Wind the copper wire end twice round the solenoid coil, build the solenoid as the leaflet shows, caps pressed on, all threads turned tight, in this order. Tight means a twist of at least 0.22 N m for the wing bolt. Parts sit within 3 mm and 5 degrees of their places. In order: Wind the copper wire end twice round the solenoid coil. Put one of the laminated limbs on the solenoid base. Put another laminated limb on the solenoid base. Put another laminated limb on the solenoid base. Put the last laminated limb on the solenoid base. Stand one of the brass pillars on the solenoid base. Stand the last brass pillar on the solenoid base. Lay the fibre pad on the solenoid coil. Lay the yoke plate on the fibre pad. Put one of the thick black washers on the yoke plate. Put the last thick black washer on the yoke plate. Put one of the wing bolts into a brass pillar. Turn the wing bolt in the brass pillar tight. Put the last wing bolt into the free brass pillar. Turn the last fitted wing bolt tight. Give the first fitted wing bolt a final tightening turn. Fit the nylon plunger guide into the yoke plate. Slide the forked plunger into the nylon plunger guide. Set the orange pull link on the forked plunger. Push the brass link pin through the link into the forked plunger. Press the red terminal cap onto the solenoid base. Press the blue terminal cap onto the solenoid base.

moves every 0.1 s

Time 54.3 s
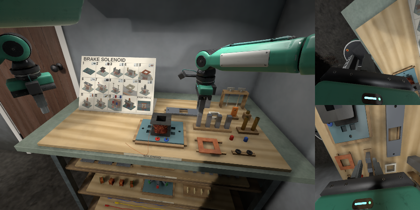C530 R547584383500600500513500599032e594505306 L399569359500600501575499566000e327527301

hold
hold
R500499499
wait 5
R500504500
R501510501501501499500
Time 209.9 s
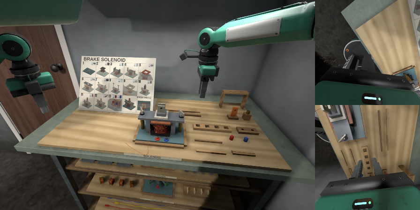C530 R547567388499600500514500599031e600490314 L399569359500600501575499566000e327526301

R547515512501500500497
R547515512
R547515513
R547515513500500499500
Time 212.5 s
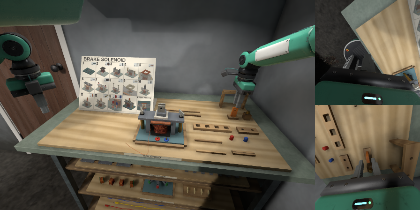C530 R598588403500600501514499599025e596494317 L399569359500600501575499566000e327526301

R498516500
R498518500
R499514500
R499507499
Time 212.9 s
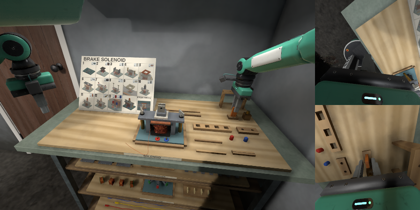C530 R598596403500600500513500599025e593499320 L399569360500600501575499566000e327526301

hold
hold
R499498499500500500475
hold
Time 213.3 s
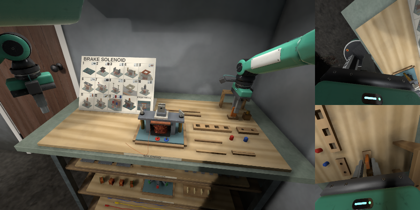C530 R598596403500600500513500599025e593499320 L399569359500600501575499566000e327526301

hold
hold
R499497499
R499489499
R496480498
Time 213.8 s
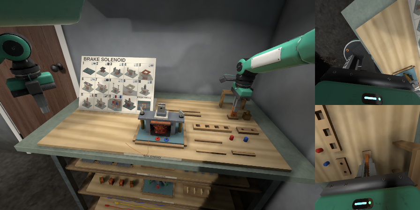C530 R598595403500600500513500599010e594498319 L399569360500600501575499566000e327526301

R480476493e511485493
R462476488
R454477485
R451480484
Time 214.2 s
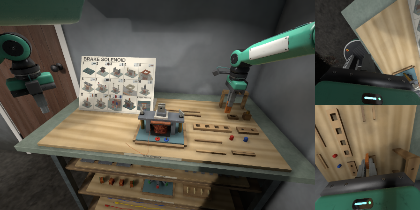C530 R584585399500600501513499599010e599492315 L399569359500600501575499566000e327526301

R451480485
R451481485
R451481485
R451480485
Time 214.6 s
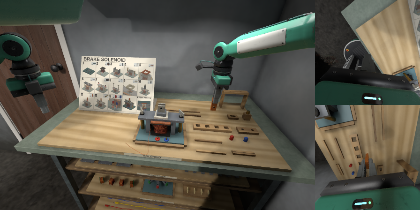C530 R563577393500600500513499599010e600490313 L399569360500600501575499566000e327526301

R452480486
R452480486
R451480485
R452481485
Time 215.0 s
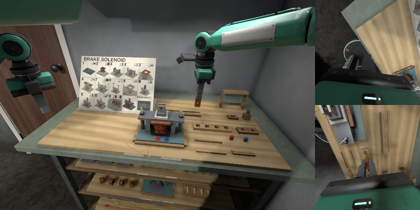C530 R542568386500600501513499599010e598493315 L399569359500600501575499566000e327526301

R451481485
R452481485
R452481485
R452481485
